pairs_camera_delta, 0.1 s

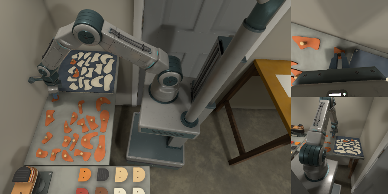R -523 -9 978, -26 59 77, -40 -79 47, 11. Base. Camera 1687, 8 -54 -84

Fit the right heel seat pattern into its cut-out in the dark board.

position x=+4 y=-13 z=-20 rotation rx=-0.2 ry=+1.1 rz=+1.7 grip=-11 | base forward=+0 left=+0 turn_left=+0.0
